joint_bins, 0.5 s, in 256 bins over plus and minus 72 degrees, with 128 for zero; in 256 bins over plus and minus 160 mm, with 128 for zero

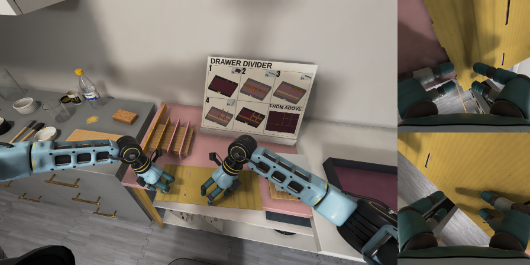R joints 46 23 -69 94 -109 86 -73, 371 -3 23, -26 26 -93, 66 -66 -37, 61, tips 19 -41 125, 19 36 123, -19 36 123, -19 -40 125. L joints 66 64 -100 111 -93 52 -59, 368 193 0, -7 -35 -93, -19 -91 36, 27, tips 19 21 109, 19 -22 109, -19 -22 109, -19 22 109. Torso joints 741. Base. Head 10 49. Camera 128 14 619, 65 11 -75, 17 -99 0

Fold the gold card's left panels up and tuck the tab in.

128 128 128 128 128 128 128 161 128 128 128 128 131 129 128 132 129 128 128 128 128 129 129 131 126 127 130 36 128 128 128 128 129 128 128 128 128 128 128 128 128 128 128 128 128 128
